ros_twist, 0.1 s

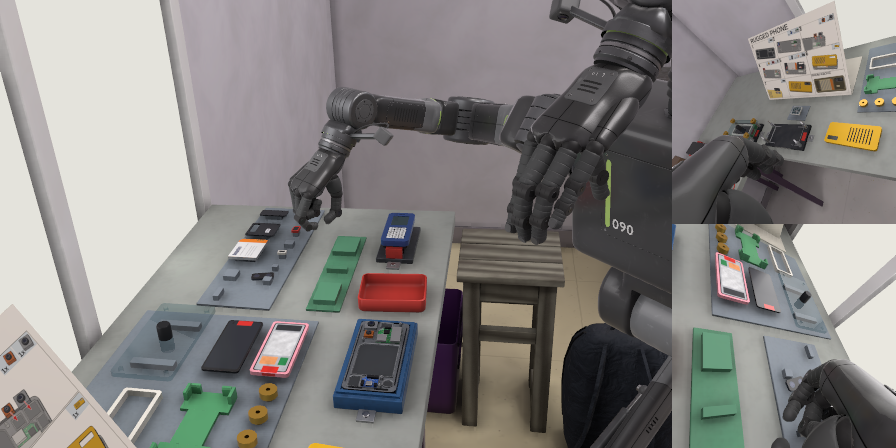R 336 -489 72, 1 1 -100, 99 13 1, 7, tips 17 31 107, 18 63 108, 6 43 74, -10 40 66, -21 39 59. L 396 95 343, 0 0 -100, -100 0 0, 96, tips 15 12 123, 21 -106 124, 4 -106 125, -13 -107 122, -28 -104 102. Base. Camera 915 527 660, -46 -77 -45, -84 54 -7

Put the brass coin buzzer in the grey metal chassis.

right_twist: {linear: {x: -0.055, y: -0.206, z: 0.000}, angular: {x: -0.02, y: 0.03, z: 0.69}}
right_gripper: {position: 0.007}
right_thumb: {thumb_x: 0.000, thumb_y: 0.000, thumb_z: 0.000}
right_index: {index_x: 0.000, index_y: 0.000, index_z: 0.000}
right_middle: {middle_x: 0.000, middle_y: 0.000, middle_z: 0.000}
right_ring: {ring_x: 0.000, ring_y: 0.000, ring_z: 0.000}
right_little: {little_x: 0.000, little_y: 0.000, little_z: 0.000}
left_twist: {linear: {x: 0.000, y: 0.000, z: 0.000}, angular: {x: 0.00, y: 0.00, z: 0.00}}
left_gripper: {position: 0.096}
left_thumb: {thumb_x: 0.000, thumb_y: 0.000, thumb_z: 0.000}
left_index: {index_x: 0.000, index_y: 0.000, index_z: 0.000}
left_middle: {middle_x: 0.000, middle_y: 0.000, middle_z: 0.000}
left_ring: {ring_x: 0.000, ring_y: 0.000, ring_z: 0.000}
left_little: {little_x: 0.000, little_y: 0.000, little_z: 0.000}
cmd_vel: {linear: {x: 0.000, y: 0.000}, angular: {z: 0.00}}
